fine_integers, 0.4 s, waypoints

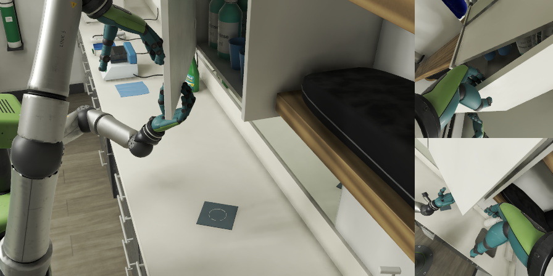R 359 -153 1666, 0 0 -100, 100 0 0, 96, tips 15 -12 123, 21 106 124, 4 106 125, -13 107 122, -28 104 102. L 540 28 1486, 0 -1 100, -83 55 1, 38, tips 15 -21 124, 21 -74 125, 4 -74 126, -12 -74 122, -27 -76 109. Camera 70 -1073 2072, 39 75 -53, 89 -45 1
35948,-15270,166569,22210,22212,45,9600,1493,-1202,12307,2112,10563,12425,394,10631,12533,-1255,10666,12163,-2814,10435,10223,54045,2838,148613,131,-64,9871,3812,1461,-2052,12429,2100,-7357,12540,400,-7372,12589,-1250,-7379,12169,-2741,-7584,10939

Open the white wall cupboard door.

35942,-15247,166576,22202,22203,36,9600,1492,-1200,12307,2112,10562,12425,393,10631,12533,-1256,10666,12164,-2814,10434,10224,47716,8486,148754,284,-613,7011,3772,1470,-2046,12431,2100,-7310,12578,400,-7373,12489,-1248,-7356,12165,-2735,-7569,10939
